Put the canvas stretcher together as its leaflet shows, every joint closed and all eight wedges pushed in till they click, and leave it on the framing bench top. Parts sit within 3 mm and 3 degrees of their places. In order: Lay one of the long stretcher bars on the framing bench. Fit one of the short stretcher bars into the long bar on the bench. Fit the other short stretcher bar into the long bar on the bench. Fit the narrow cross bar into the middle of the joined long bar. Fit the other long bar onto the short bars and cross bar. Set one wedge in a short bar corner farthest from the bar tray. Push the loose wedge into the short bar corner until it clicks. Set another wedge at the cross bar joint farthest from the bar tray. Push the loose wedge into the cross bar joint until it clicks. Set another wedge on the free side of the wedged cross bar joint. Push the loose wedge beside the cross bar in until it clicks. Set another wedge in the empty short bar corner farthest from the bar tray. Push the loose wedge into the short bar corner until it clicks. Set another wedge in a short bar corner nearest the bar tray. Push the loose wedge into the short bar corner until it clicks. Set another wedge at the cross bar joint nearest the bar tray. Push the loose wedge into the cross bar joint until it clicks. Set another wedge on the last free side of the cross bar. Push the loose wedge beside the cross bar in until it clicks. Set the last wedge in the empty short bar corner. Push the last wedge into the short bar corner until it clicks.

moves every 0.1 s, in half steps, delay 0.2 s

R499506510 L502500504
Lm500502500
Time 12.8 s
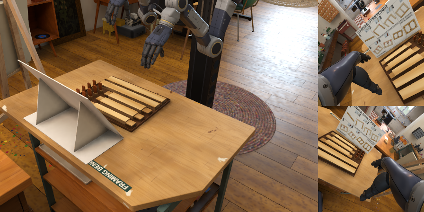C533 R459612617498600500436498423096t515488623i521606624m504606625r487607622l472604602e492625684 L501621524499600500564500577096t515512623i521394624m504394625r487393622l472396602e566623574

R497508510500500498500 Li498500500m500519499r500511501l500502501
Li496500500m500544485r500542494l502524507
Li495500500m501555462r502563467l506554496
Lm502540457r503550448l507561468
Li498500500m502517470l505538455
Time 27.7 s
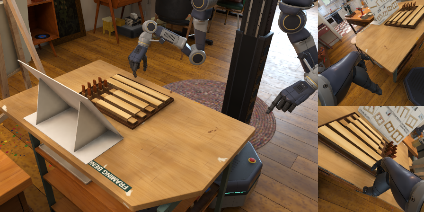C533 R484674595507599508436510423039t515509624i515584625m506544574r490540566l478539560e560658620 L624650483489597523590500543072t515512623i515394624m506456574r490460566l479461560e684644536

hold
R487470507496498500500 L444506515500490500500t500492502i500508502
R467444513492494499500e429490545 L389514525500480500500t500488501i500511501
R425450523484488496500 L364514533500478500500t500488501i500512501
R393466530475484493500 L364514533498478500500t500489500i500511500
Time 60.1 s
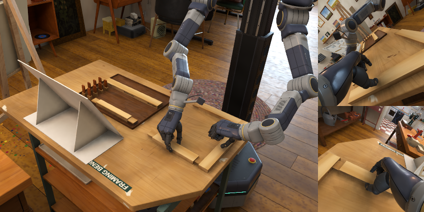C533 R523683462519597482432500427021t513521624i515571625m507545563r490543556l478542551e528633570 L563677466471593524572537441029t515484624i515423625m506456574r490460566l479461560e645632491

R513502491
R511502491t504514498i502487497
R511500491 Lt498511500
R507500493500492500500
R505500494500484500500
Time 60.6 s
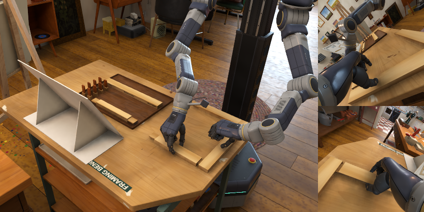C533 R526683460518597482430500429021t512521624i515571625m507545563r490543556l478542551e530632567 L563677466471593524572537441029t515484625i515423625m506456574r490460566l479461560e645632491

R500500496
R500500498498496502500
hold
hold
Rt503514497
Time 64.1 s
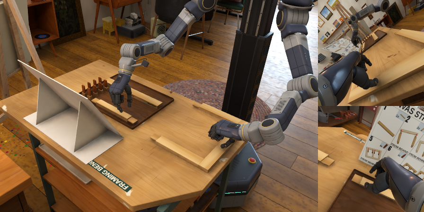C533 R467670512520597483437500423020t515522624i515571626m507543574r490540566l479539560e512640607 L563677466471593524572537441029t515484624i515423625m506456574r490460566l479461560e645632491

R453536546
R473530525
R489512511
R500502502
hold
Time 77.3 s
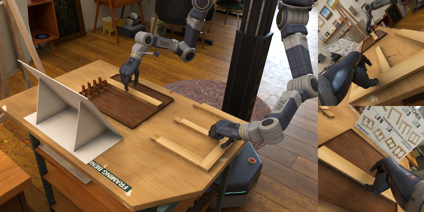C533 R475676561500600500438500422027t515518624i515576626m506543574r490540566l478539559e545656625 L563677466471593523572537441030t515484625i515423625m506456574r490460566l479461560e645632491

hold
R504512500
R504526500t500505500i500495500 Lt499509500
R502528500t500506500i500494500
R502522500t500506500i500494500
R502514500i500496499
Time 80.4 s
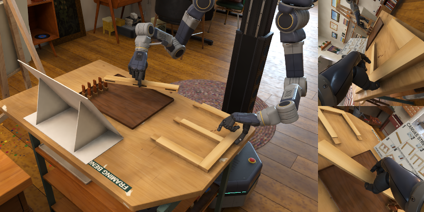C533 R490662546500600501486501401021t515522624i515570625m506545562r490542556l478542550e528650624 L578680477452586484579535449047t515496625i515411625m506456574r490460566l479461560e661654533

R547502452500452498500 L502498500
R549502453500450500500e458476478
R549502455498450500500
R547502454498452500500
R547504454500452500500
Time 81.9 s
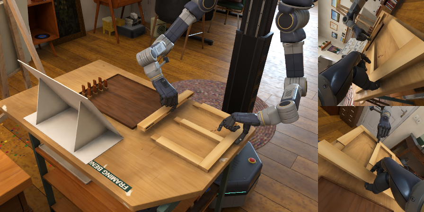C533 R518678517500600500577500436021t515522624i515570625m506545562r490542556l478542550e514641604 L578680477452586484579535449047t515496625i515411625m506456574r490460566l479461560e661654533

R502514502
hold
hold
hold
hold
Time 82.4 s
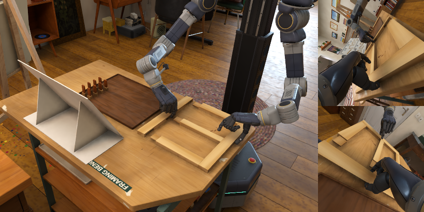C533 R518683517500600501577500436021t515522624i515570625m506545562r490542556l478542550e514641604 L578680477452586484579535449047t515496625i515411625m506456574r490460566l479461560e661654533

L500500502
L498500504
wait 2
Rt501517496i502484496r500501500
Rt501508499i501492499
Rt500499500i500501500r500499500
Rt500498500i500501500r500499500
Rt500497500i500502500
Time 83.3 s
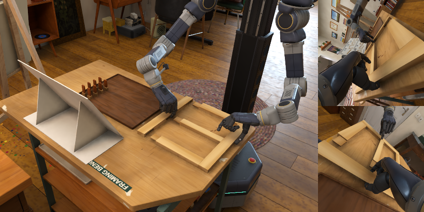C533 R518683517500600501577500436021t515521624i515571626m506545562r490543556l478542550e514641604 L577680477452586484579535449048t515496625i515411625m506456574r490460566l479461560e661654533

Rt500497500i500503500
Rt500495500i500506500m500499503r500499502l500499502
Rt500497500m500498507r500499504l501498505
Ri500502500m500498507l500499504
Rm500499507r500499506l501499506
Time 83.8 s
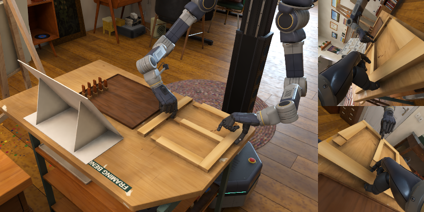C533 R518683517500600500577500436029t515516624i515577626m506545564r490541557l478541552e515641604 L577680477452586484579535449048t515496625i515411625m506456574r490460566l479461560e661654533

Rm500500505
Rr500500504l501499504
R502498504r500500502
Rm500500501r500500502
hold
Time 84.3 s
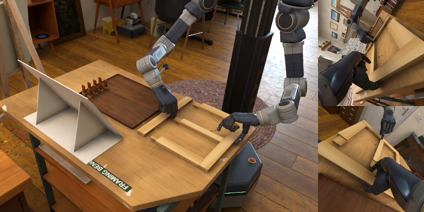C533 R518683517500600500577500436030t515515624i515578626m506543573r490540565l479539559e515641605 L577680477452586484579535449048t515496625i515411625m506456574r490460566l479461560e661654533

hold
R511498513
R522498526t500505500i500495500
R527498533i500494500
R525500531t500505500i500494500
R516500520t500505500i500495500
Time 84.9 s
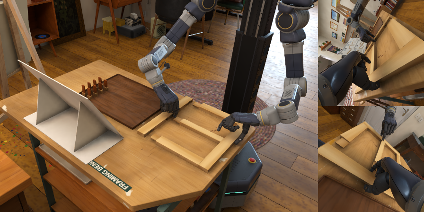C533 R521683521500600500577500436026t515518625i515575626m506543574r490540566l479539560e518644609 L577680477452586484579535449048t515496625i515411625m506456574r490460566l479461560e661654533

Rt500501500i500498500
Rt501506499i501492498m500500499r500500499
Rt501512497i502486496m500500497r500500497l500500498
Rt502518496i503481495l501500497
Ri502483496m500500497r500500497
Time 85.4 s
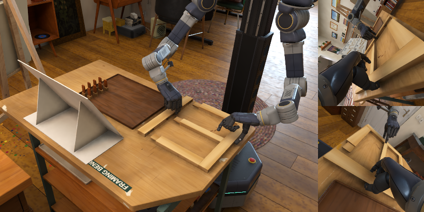C533 R523683524500600500577500436022t515520625i515571626m506543573r490540566l479539559e519646611 L577680477452586484579535449048t515496625i515411625m506456574r490460566l479461560e661654533

Rm500500497r500500497l501501497
Rt501518496m500500497r500500497
Rm500500497r500500497l500500498
Rm500500497r500501497l500500498
R502498500498502500500
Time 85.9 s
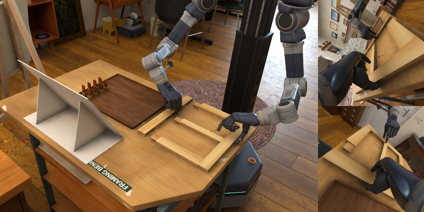C533 R523683524500600500577500436021t515521624i515570625m506543568r490540561l479540555e519646611 L577680477452586484579535449048t515496625i515411625m506456574r490460566l479461560e661654533

R513498493500506500500m500500497r500501498l500501498
R525500486500508500500
R530500483500506500500
R526498482m500501499r500501498l500501499
R512498485
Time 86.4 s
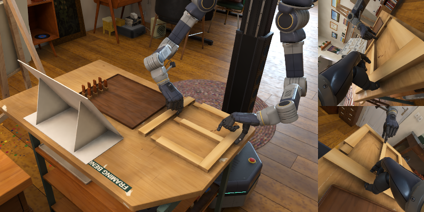C533 R527684522500600500574500433021t515521624i515570625m507543564r490541558l479540552e521647610 L577680477452586484579535449048t515496625i515411625m506456574r490460566l479461560e661654533

R499500488
R501500488500498500500m500501499r499502499l500501499
R509498489500496500500
R515498487500494500500
R517500488500494500500
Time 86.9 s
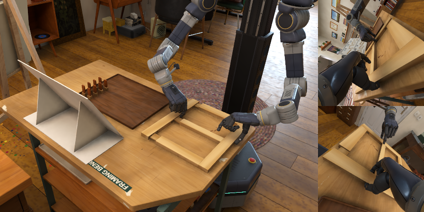C533 R529683518500600501575501433021t515521624i515570625m506545563r490543556l478542551e520645606 L577680477452586484579535449048t515496625i515411625m506456574r490460566l479461560e661654533

hold
R504498500
hold
hold
hold
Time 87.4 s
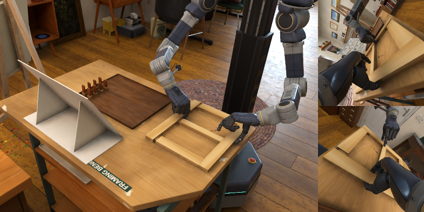C533 R532683516500600501577501436021t515521624i515570625m506545563r490543555l478542551e519645604 L577680477452586484579535449048t515496625i515411625m506456574r490460566l479461560e661654533

L498476504502496500500t500496500i500505500
L493456505508492499500
L481464510519478496500t500499500i500502500
L469486513529466493500t501493500i501508500m500500499r500499499l500500499
L462496516535460493500t501490500i501510500m500500497r500500497l500500497
L460498516535456493500t500499500i500502500m499500500r500500501l500499500
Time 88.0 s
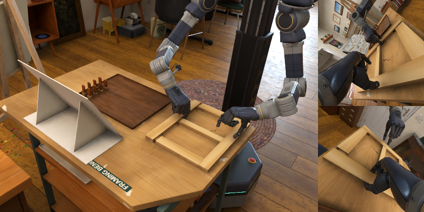C533 R532683516500600501577501436021t515521624i515570625m506545563r490543555l478542551e519645604 L573674479456589488586538467041t515493625i515416625m506456574r490460566l479461560e659655534

L460498516535456493500t499503500i499495500m500500501r500500501l500500501
L462498516537456494500t499504500m500500502
L462500516537456492500
L462500516535456491500i500499500
L462498514535456493500
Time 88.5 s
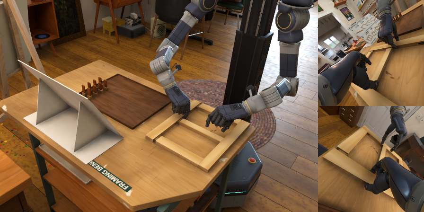C533 R532683516500600501577501436021t515521624i515570625m506545563r490543555l478542551e519645604 L563674483465593504592534517039t515491625i515416625m506456574r490460566l479461560e653657539

L464500515537456494500
L464500517537456494500
L464500517535456493500
L464502515533458493500
L469508513531464493500
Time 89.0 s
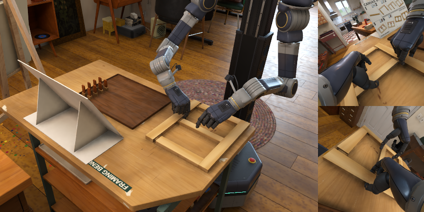C533 R532683516500600501577501436021t515521624i515570625m506545563r490543555l478542551e519645604 L552674488466591521578515561039t515491625i515416625m506456574r490460566l479461560e650657536

L479518508520474496500
L489530505512484497500e498498496
L498536504e502500504
L500536500
L498524498
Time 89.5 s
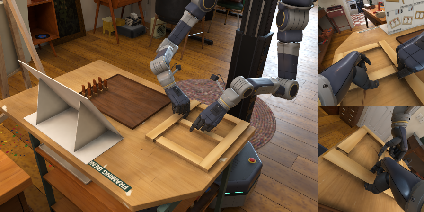C533 R532683516500600501577501436021t515521624i515570625m506545563r490543555l478542551e519645604 L547680490464588530564500577039t515491625i515416625m506456574r490460566l479461560e649656532

L496508496
hold
hold
hold
hold
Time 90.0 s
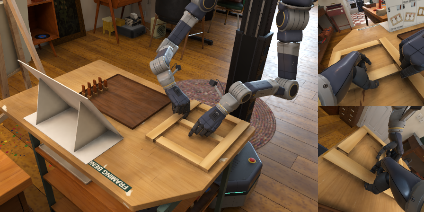C533 R532683516500600501577501436021t515521624i515570625m506545563r490543555l478542551e519645604 L546684489464588530564500577040t515491625i515416625m506456574r490460566l479461560e649656532

hold
L502498504
L504498504
L502500500
L496500496
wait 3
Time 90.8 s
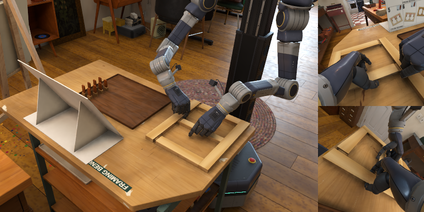C533 R532683516500600501577501436021t515521624i515570625m506545563r490543555l478542551e519645604 L546684489464588530564500577040t515491625i515416625m506456574r490460566l479461560e648656531

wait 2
L502476502
L504456502t500504500i500495500
L510456497492510503500t500505500
L519468494483520504500i500496500
L531480491475530506500
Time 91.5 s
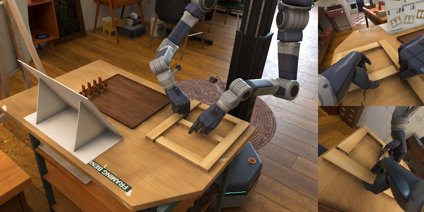C533 R532683516500600501577501436021t515521624i515570625m506545563r490543555l478542551e519645604 L546678489464589529564501577043t515493625i515413625m506456574r490460566l479461560e649656530

L539492490467538507500
L541498490465542509500e520502522
L541498488463544506500e521500514
L544498486463544506500
L543498488463544508500
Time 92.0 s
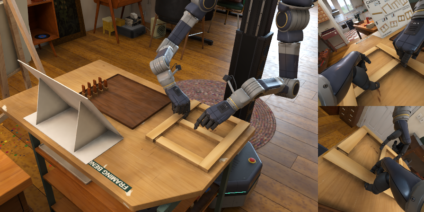C533 R532683516500600501577500436021t515521624i515570625m506545563r490543555l478542551e519645604 L555675485466593516584523549047t515496625i515411625m506456574r490460566l479461560e653656536

L543500488463544508500
L543500488463544506500
L544498486463544506500
L544500486465544507500
L545500488465544507500
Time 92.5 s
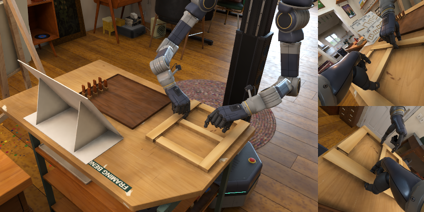C533 R532683516500600501577501436021t515521624i515570625m506545563r490543555l478542551e519645604 L567674481462593498593538501047t515496625i515411625m506456574r490460566l479461560e657656537

L543500488465542507500
L537504488467538507500
L531512491473532505500e522488476
L519524496486518503500
L506532503494506501500
